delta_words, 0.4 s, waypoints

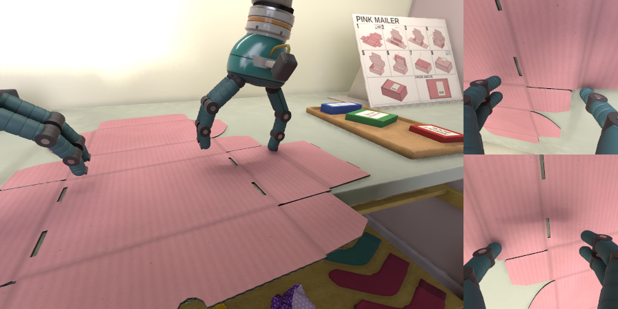R 15 126 327, -21 98 -3, -93 -21 -32, 104, tips 0 -61 145, 12 60 147, -12 60 147. L -246 129 227, 9 92 38, -96 19 -23, 104, tips 0 61 146, 12 -60 147, -12 -60 147. Base. Head -35 25. Camera 938, 0 42 91, 100 0 0

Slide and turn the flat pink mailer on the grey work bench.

R right 1 near 9 tipnear 1 cw 1 open 1t500500500i500500500m500500500 L left 1 near 2 ccw 1 close 1t500500500i500500500m500500500
